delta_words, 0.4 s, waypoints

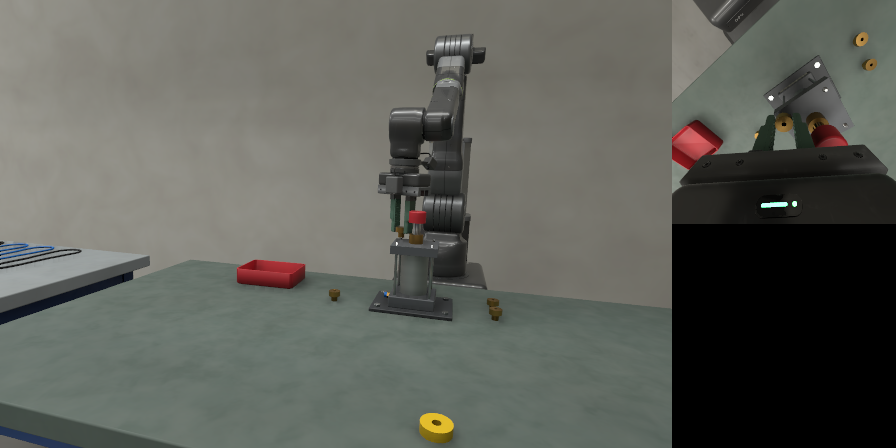R 152 132 914, 0 100 0, 69 0 -72, 24. Base. Camera 300, 0 14 99, 100 -3 0

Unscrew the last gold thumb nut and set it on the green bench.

R right 1 up 4 ccw 12 close 24 B500500500
